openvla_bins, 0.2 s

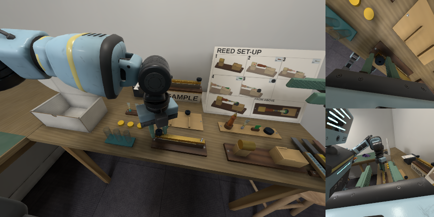R 294 -38 222, -98 -12 13, 17 -66 73, 48. L -14 82 380, 1 75 66, 94 -24 26, 34. Base. Camera 380, 0 -75 -67

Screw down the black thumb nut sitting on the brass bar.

128 128 128 128 128 128 112 128 128 128 128 110 112 0 128 128 128
